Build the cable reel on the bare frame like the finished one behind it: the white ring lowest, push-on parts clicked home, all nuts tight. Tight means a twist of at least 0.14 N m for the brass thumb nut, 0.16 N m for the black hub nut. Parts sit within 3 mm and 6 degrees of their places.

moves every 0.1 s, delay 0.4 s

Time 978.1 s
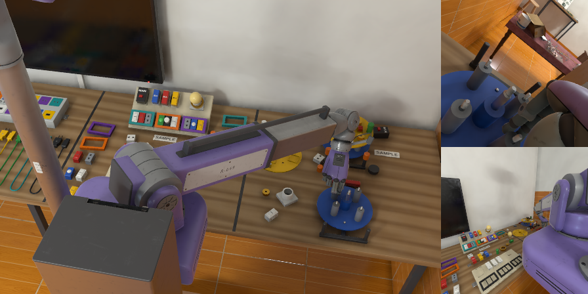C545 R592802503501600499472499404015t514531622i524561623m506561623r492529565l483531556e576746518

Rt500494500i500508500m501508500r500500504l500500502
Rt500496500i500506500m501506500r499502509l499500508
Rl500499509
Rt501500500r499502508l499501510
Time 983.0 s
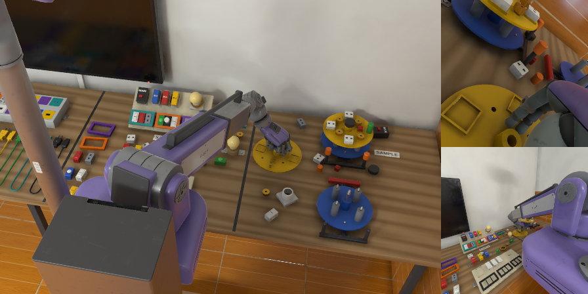C545 R550815559500600500591500458032t515524622i524571623m506572622r491532578l482532570e512755547

Rt500504500i500495499m500496500
Rt500499500i500499500m500496500
Rt500505499i499497500m500499500
Rt501515495i499493498m500495498r500499496l501500498
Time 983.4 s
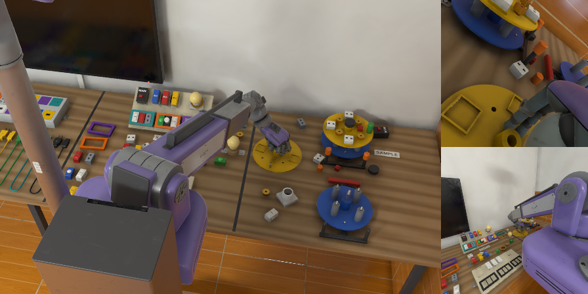C545 R550815559500600500591500458024t515528622i524566623m506567622r491532578l482532570e512755547

Rt502523491i498488497m500492496l501499496
Rt502518494i499491498m500493497r500499496l502499496
R500499499i498490498m499492497r500499496l502499496
Rt502517494r500499496l502500496
Rt502518494r500499496l501499496
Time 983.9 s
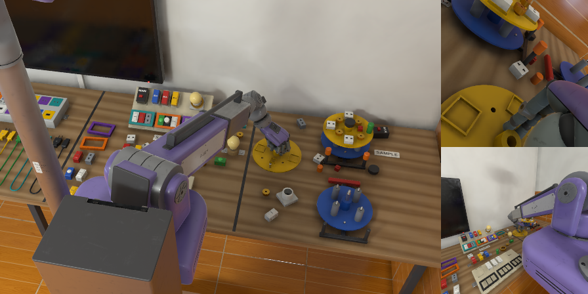C545 R550815559500600500591500458022t515528622i524564623m506565623r491532578l482532570e512755547

Ri499490498r500499496l501499496
Rm500492497r500499496l500500497
Rt503519493r500499496
R500497499r500499496l500500498
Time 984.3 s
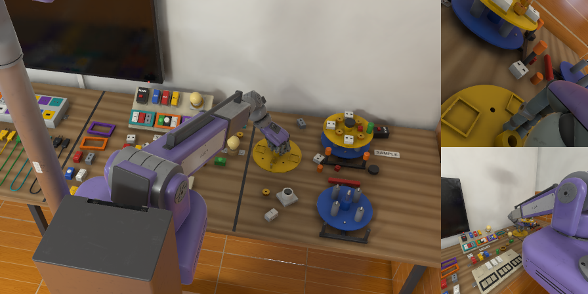C545 R550815559500600500591500458020t515530622i524563623m506565622r492530574l483531565e512755547

R500488499r500500496l500501498
R500476499
R500460499r500500496
R502447497500498500500t503520493m500491497
